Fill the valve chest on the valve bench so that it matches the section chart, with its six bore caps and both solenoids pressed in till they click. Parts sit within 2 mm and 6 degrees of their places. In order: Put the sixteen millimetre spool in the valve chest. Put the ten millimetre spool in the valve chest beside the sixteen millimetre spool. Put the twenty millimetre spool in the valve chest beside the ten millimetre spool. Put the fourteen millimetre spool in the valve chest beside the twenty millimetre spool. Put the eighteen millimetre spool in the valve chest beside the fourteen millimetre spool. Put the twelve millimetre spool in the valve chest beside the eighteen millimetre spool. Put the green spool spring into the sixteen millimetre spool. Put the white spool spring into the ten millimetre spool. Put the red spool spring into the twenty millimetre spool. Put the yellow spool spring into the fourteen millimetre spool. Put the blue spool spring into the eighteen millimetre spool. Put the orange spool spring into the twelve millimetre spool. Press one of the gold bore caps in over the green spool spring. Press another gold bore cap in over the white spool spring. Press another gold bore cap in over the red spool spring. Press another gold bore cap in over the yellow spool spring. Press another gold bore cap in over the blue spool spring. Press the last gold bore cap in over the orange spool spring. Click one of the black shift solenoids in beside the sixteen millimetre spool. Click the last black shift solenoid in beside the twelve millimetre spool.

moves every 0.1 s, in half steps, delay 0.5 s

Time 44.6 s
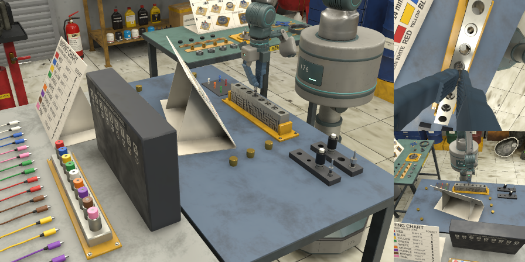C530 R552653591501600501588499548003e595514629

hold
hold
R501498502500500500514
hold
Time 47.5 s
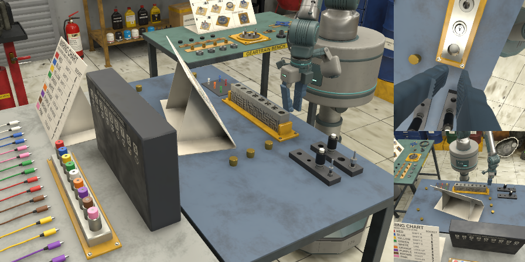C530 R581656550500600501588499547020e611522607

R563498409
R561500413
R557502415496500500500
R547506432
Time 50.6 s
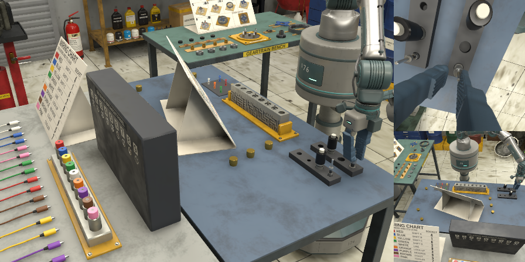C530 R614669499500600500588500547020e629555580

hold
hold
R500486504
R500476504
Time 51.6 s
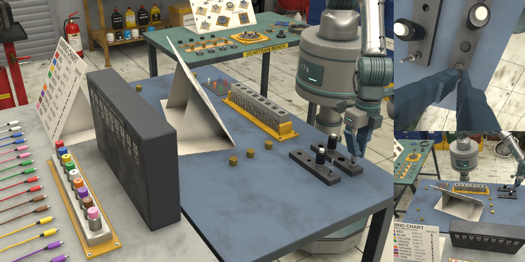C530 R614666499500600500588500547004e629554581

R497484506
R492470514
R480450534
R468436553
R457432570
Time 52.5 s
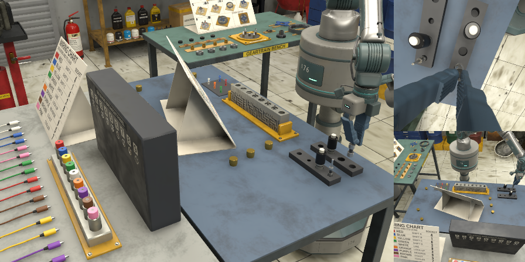C530 R611657504500600499588500548004e628546584

R442486593
R441492594
R442492595
R442492595
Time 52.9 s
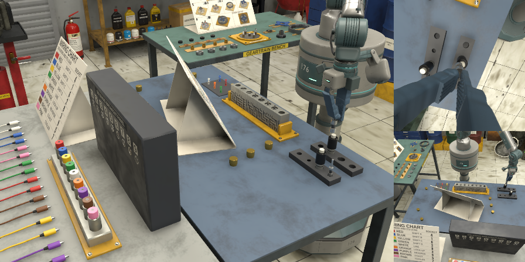C530 R602646518500600499588500547004e623529595

R442492593
R442492593
R442492593
R441494594
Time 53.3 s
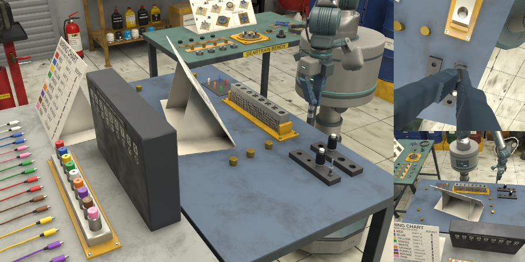C530 R588644539500600500588500548004e617520606

R441496594
R441496594502500499500
R442496593
R442498593
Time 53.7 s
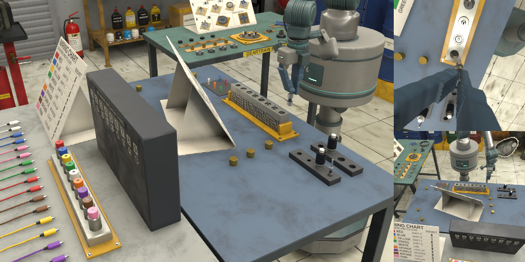C530 R575643559500600500588500548004e611513616

R444500592
R450508582
R457516566
R475522542
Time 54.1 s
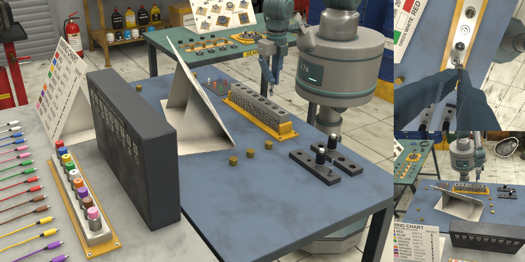C530 R562643578501600500588499548004e605509626

R489522520
R499512505
R501502502
R503498501
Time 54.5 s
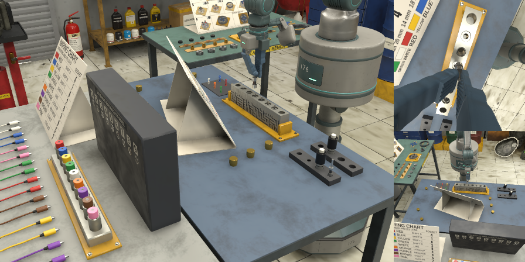C530 R550644595501600500588499548004e599508635

hold
hold
hold
hold
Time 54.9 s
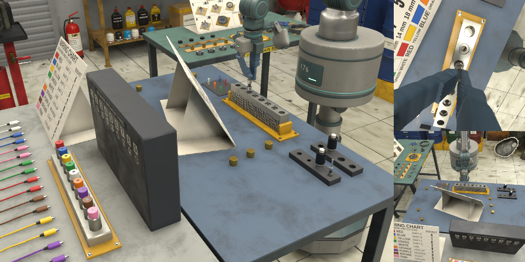C530 R548648599501600501588499548004e595510636

R503498501
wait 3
R501508502
R501520502
R501524502
R501520502
R504530502
R503542501
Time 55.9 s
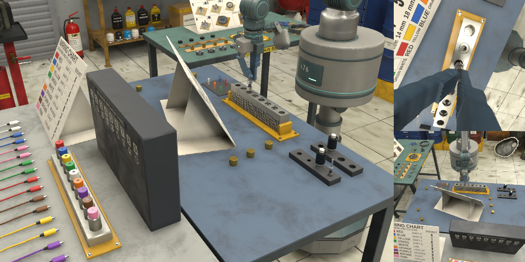C530 R548648599501600501588499548004e595510636

R501536502
R501522502
R501510502
hold
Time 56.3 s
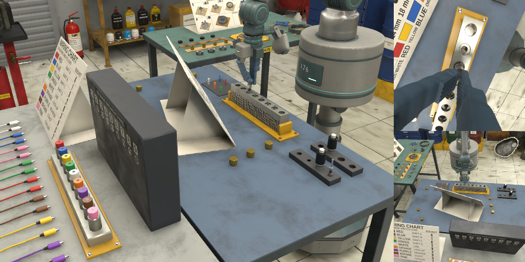C530 R548653599501600501588499548004e593512634

hold
hold
R503496501500500500514
hold
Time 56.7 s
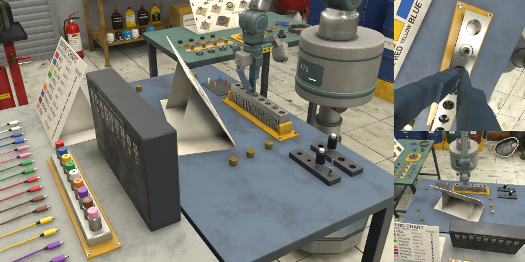C530 R548661599501600501588499548004e589517631

hold
hold
hold
hold
R502498503
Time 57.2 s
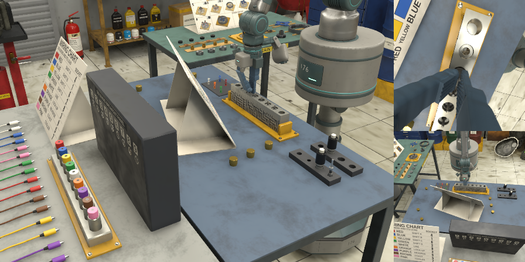C530 R548661599501600501588499548004e589517631

R505498504
R507496505
R506492503
R504486502
R503476501
R504472495
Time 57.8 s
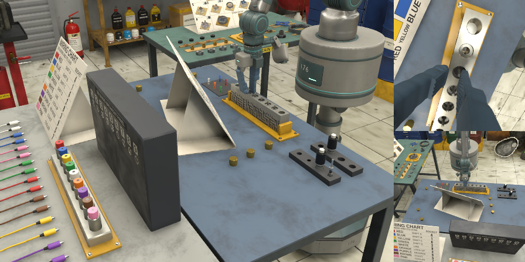C530 R548661599501600501588499548020e589517631

R506476487
R516488468
R525494442
R535498420
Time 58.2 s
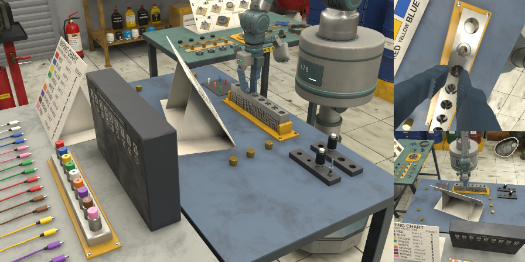C530 R549660600501600501588499548020e590516631

R542498407
R544498399
R544498399
R544498399498500501500
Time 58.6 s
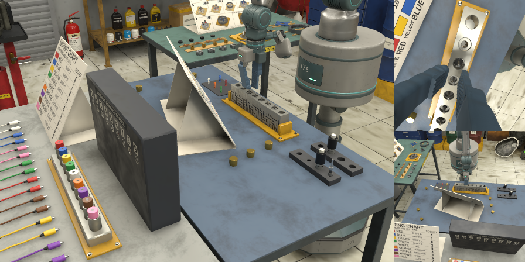C530 R550656596501600501588499548020e593514631

R544498399
R544498399
R542500400
R542500400
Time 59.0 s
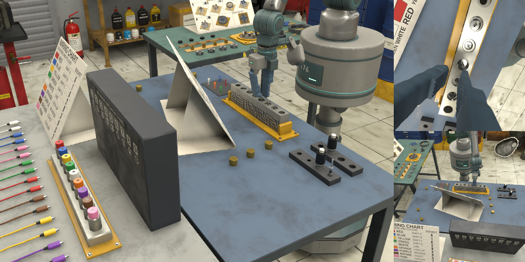C530 R557656580500600501588499547020e598517621

R543500402
R543498402
R542498400
R544498399
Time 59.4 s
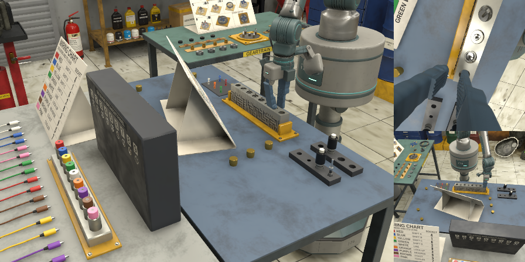C530 R567656558500600501588499547020e604523610

R544500399
R544500399
R542500400
R541500403
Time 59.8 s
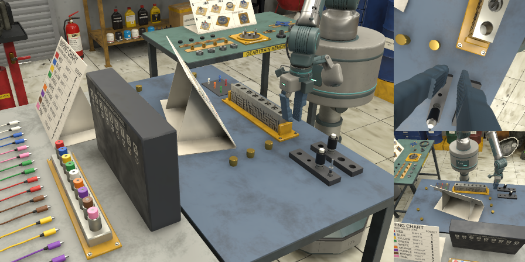C530 R577656533500600501588499547020e609531599

R540502408
R532506427
R523512455
R510510481
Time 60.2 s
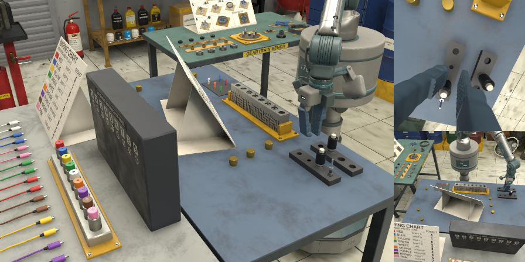C530 R586657511500600501588499547020e614545588

R504504495
hold
R500496504498500501500
R500496504
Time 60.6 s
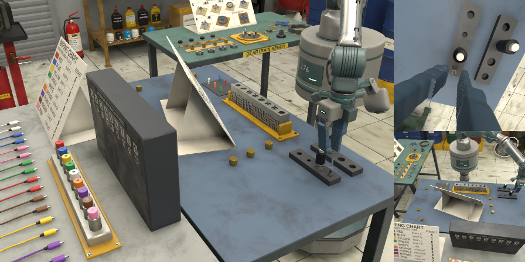C530 R595658492500600502588499547020e619565579

hold
hold
hold
R501496506
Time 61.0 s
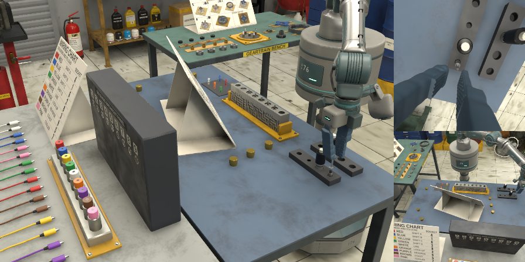C530 R596659489500600501588499547020e619571578

hold
hold
R501496506
hold
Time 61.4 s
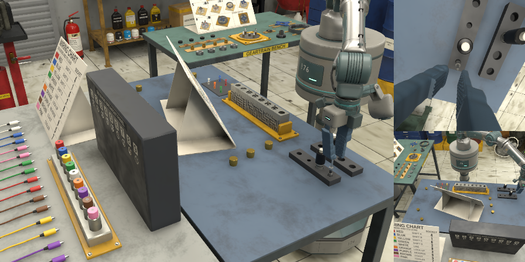C530 R596659489500600500588500547020e620570578

R500498504
R500508504
R500520504
R500534504
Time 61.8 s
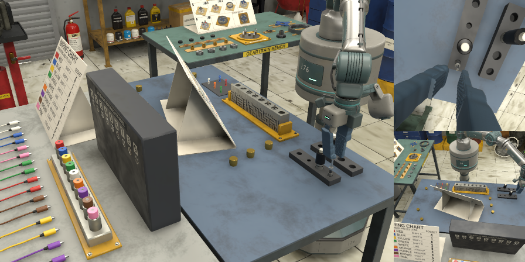C530 R596659489500600500588500547020e620570578

R500538504
R500530504
R501514502
R499504503
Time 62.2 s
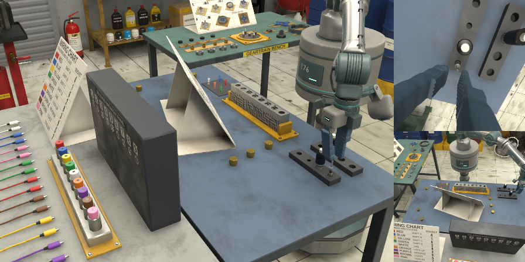C530 R596661489500600500588500547020e619570578

R499502503
hold
hold
hold
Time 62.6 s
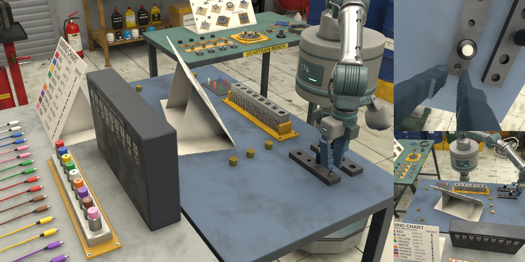C530 R595668489500600501588500547020e619575577

R501496506498500501480
hold
hold
R502496503
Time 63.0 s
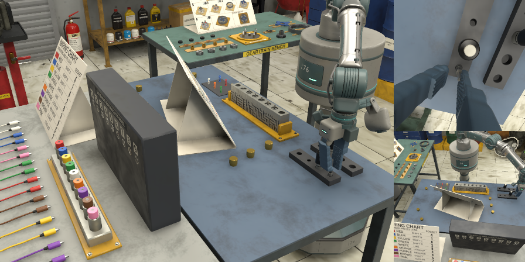C530 R595669489500600501588500547020e619577577

hold
hold
R501490506
R500480504
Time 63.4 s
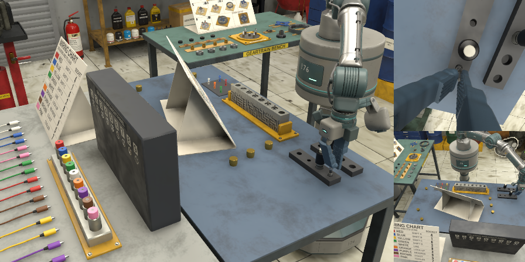C530 R595669489500600500588500547004e619576577

R500472504
R500470504
R502476503
R502486503
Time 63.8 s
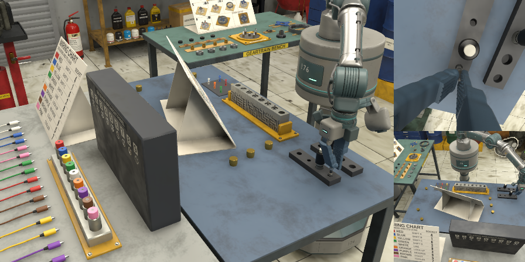C530 R595669489500600500588500547003e619576577

hold
hold
R501482506
R500464509
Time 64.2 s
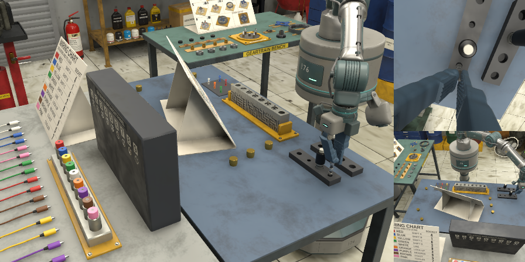C530 R595664489500600500588500547003e619573577

R496436518
R490420531
R480414553
R471428574502500499500
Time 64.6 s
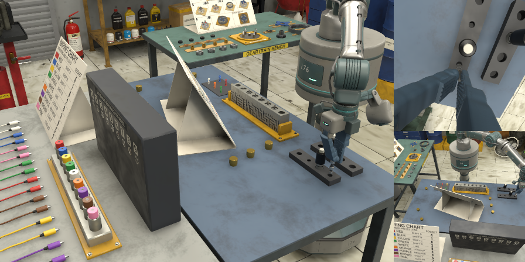C530 R595663489500600500588500547003e619573577

R464448590
R461468598
R459482602
R459490602
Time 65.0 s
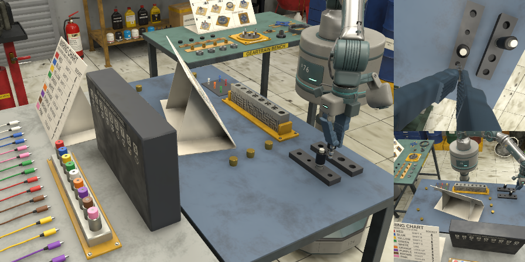C530 R594650493499600499588501547003e619561580

R460492603
R460492603
R458492604
R457494603
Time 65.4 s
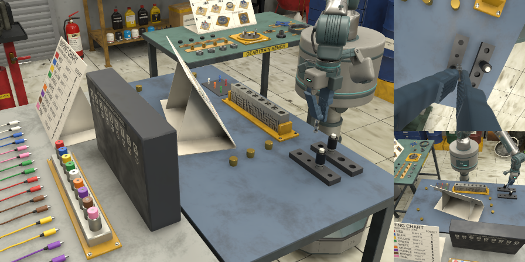C530 R585641511500600499588500548003e616539591

R459494602502500499500
R460492603
R460492603
R457492603
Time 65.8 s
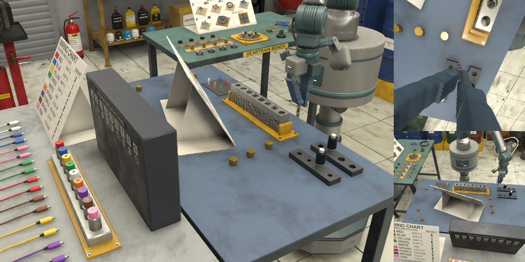C530 R578641530500600499588500548003e612525603

R457494603
R459496602
R459498602
R459496602
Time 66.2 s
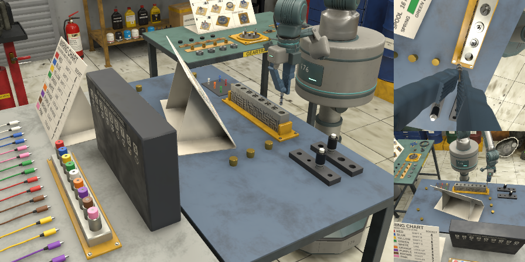C530 R568640551500600500588500548003e608516614

R459496602
R459498602
R461504593
R467510583503500501500
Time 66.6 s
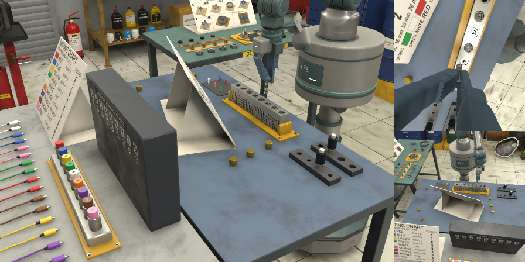C530 R558639575500600500588500548003e604510626

R476520562
R484530541
R492532523
R499528510
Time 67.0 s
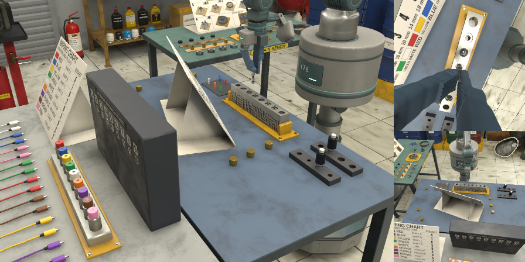C530 R549640596500600500588500548003e600507636

R502516503
hold
hold
hold
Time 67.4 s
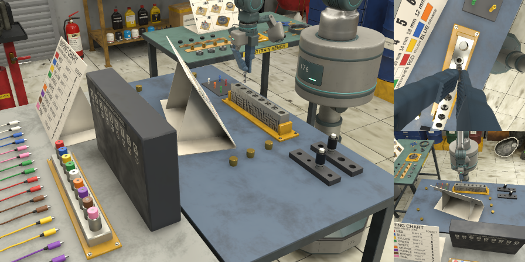C530 R544645607500600501588499548003e595507641

hold
R502498499
hold
R502498499
hold
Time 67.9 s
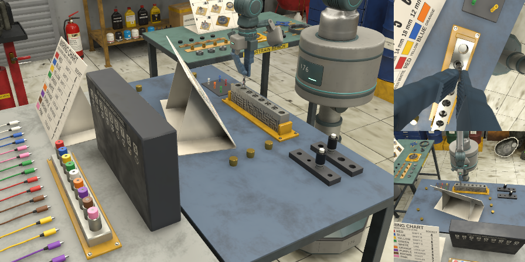C530 R543648608500600501588499548003e593509640

hold
hold
R501508502
R501520502
R501524502
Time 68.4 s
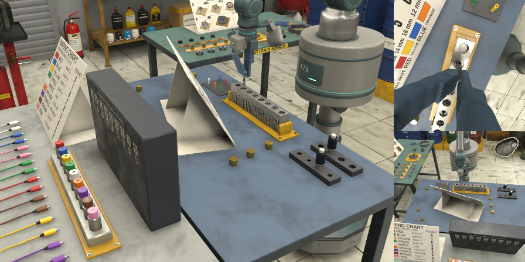C530 R543648608500600501588499548003e593509640

R501522502
R501530502
R501540502
R501536502
R501524502
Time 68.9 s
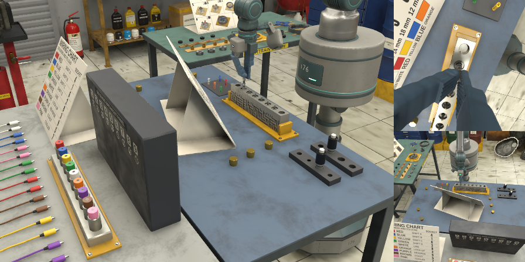C530 R543651608500600501588499548003e592511639

R503510501
hold
hold
R501498502500500500514
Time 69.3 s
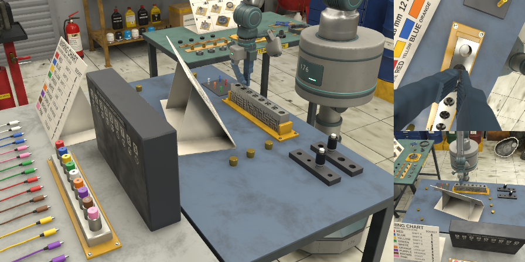C530 R543658608500600501588499548003e588515637

hold
hold
hold
R503496501
R505496501
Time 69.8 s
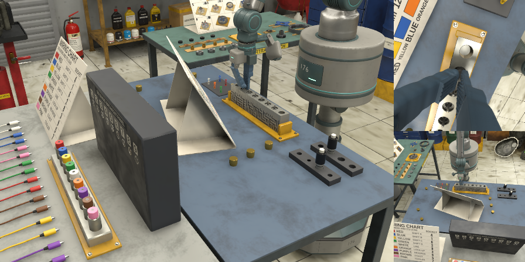C530 R543661608500600501588500548003e586517635

R507496505
R507496505
R504492502
R501482502
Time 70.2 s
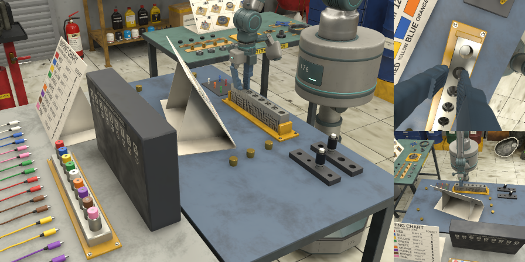C530 R543661608500600501588499548020e586517635

R501472502
R499474507
R495482515500500500505
R485492529
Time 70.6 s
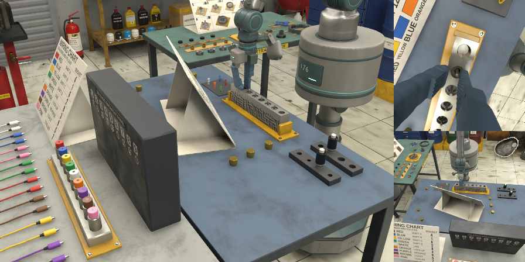C530 R544661608500600501588499548020e586516636

R474498547
R463508569500500500497
R456516585498500501500
R454526588
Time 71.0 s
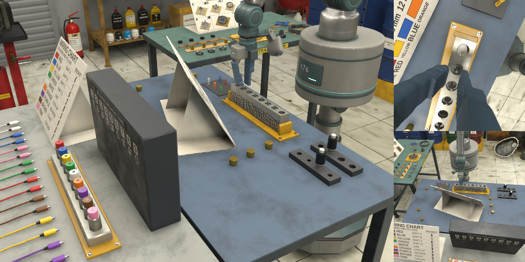C530 R544657609500600501588500548020e589514637

R456532585
R460540576
R466542565500500500500
R477536545
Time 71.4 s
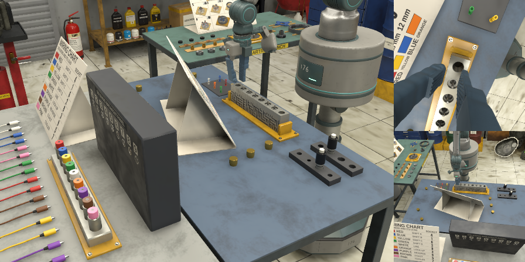C530 R539657618500600501588499548025e585514643

R491526524
R499514507
hold
hold
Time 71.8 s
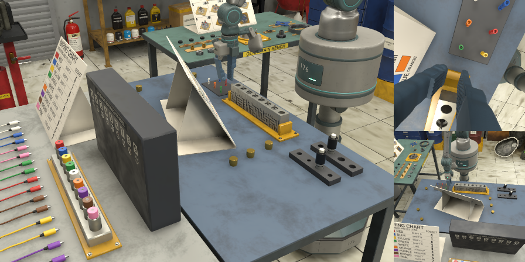C530 R529664636500600500588500548022e576519652

hold
hold
hold
R503498498
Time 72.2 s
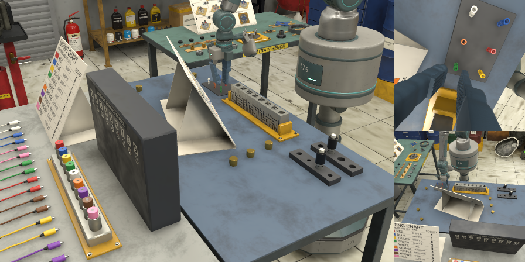C530 R525670642501600500588500548022e571523655

hold
hold
hold
R500506500
R498516501
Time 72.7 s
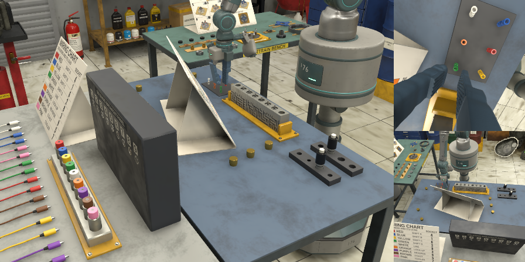C530 R525670642500600500588500548022e571523655

R498528501
R500534500
R502526499
R502514499
R502504499
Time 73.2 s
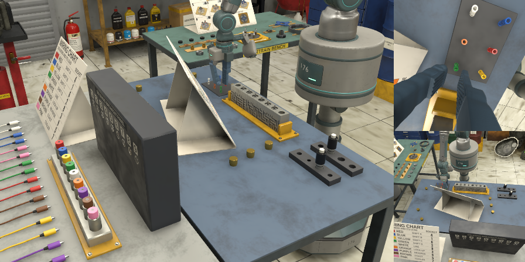C530 R525672642500600500588500548022e570524654

R499502498
R499500498
hold
hold
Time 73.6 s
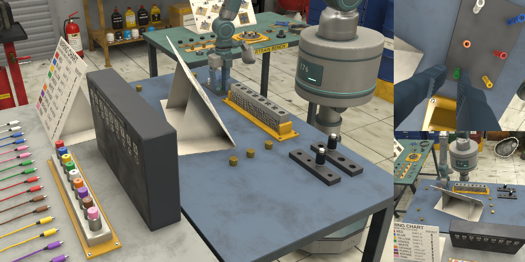C530 R524678642500600500588500548022e567529653

R503496501500500500478
hold
hold
R502498499
